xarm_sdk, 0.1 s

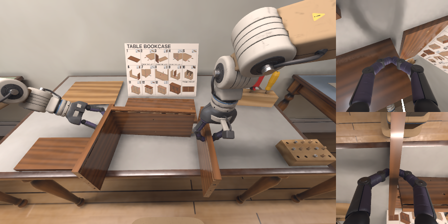R 364 -133 142, 0 2 -100, 5 100 2, 10, tips 0 -11 145, 0 16 145. L 496 259 78, 20 -72 -66, 94 -5 34, 0, tips 0 7 145, 0 -7 146. Base. Head 0 44. Camera 113 2 508, 72 0 -70, 0 -100 0
right.set_servo_cartesian([364.2, -132.8, 141.9, 179.1, 0.1, 177.0])
right.set_gripper_position(70)
right.move_thumb(0.0, -10.8, 144.8)
right.move_index(0.0, 16.2, 145.5)
left.set_servo_cartesian([496.4, 259.4, 78.2, 152.9, 41.8, 68.2])
left.set_gripper_position(0)
left.move_thumb(0.0, 6.5, 145.1)
left.move_index(0.0, -6.8, 146.2)
base.move(0.0, 0.0, 0.0)
head.move(-0.1, 44.0)

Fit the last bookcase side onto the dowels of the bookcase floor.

right.set_servo_cartesian([364.6, -127.7, 140.7, 178.2, 0.5, 176.5])
right.set_gripper_position(0)
right.move_thumb(0.0, 24.2, 120.7)
right.move_index(0.0, -35.8, 101.5)
left.set_servo_cartesian([497.9, 255.4, 78.5, 152.9, 41.8, 68.2])
left.set_gripper_position(2)
left.move_thumb(0.0, 3.5, 144.3)
left.move_index(0.0, -2.8, 144.5)
base.move(0.0, 0.1, 0.0)
